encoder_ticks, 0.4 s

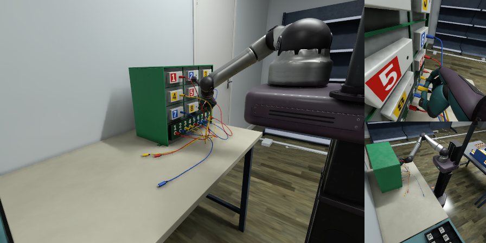R joints 68 81 59 103 40 -70 -21, 557 -290 162, 51 -5 -86, -5 -100 3, 2, tips 19 34 106, 19 56 108, 7 45 62, -10 43 56, -22 42 51. Torso joints 866. Base. Camera -9 576 418, 61 -73 -31, -77 -63 -3
2816,2969,2715,3215,2506,1252,1812,2,19,34,106,19,56,108,7,45,62,-10,43,56,-22,42,51,866,0,0,2048

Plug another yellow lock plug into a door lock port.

2798,2971,2718,3187,2518,1257,1800,1,19,42,103,20,49,104,7,44,63,-10,42,56,-21,41,51,866,0,0,2048
